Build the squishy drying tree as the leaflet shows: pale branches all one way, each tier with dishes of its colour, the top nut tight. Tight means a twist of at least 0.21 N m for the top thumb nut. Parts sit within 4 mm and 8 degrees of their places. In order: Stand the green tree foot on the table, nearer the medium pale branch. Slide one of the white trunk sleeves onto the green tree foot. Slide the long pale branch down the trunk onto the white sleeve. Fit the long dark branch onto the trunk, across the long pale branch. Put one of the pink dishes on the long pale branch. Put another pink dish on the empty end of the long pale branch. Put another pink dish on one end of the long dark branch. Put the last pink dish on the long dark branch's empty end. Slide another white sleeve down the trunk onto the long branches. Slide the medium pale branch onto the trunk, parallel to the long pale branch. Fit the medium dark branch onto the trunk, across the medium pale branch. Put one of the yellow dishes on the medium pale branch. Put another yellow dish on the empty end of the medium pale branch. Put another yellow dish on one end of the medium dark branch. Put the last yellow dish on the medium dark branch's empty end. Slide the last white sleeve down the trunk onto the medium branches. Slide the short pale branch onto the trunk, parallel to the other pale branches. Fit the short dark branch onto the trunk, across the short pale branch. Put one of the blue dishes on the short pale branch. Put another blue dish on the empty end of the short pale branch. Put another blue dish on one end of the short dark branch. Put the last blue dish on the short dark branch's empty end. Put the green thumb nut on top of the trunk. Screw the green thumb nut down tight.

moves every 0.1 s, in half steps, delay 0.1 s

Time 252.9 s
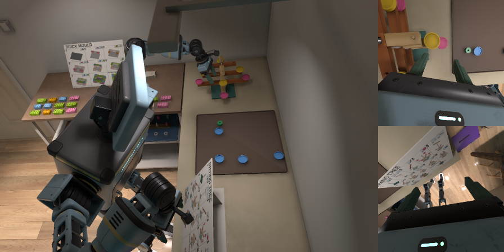C549 R461721342500600500461500408110e404690297 L502765565539591489471501404062e405704563

L502558400495528495500
L504558401495528493500
L504560401495528495500e533520507
L503560403497526495500e537522508
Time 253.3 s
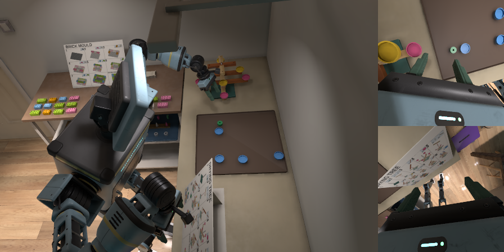C549 R461721342500600500461500408110e404690297 L503778543540589478452500412062e408706564

L504558409497526495500
L503556413497524495500
L501552425496522497500
L501544437496518499500
